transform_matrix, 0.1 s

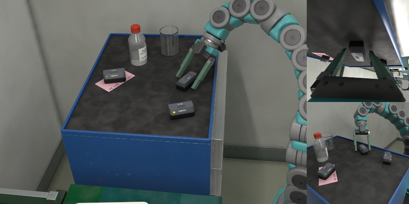R 505 -33 871, 26 59 -76, -94 35 -5, 73. Camera -107 965 1686, 48 -63 -61, -82 -56 -7
matrix: -0.231 -0.937 0.262 0.505 -0.730 0.345 0.590 -0.033 -0.643 -0.055 -0.764 0.871; gripper: 0.073

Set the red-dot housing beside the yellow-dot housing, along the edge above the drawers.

matrix: -0.224 -0.936 0.271 0.500 -0.733 0.345 0.586 -0.037 -0.642 -0.068 -0.764 0.893
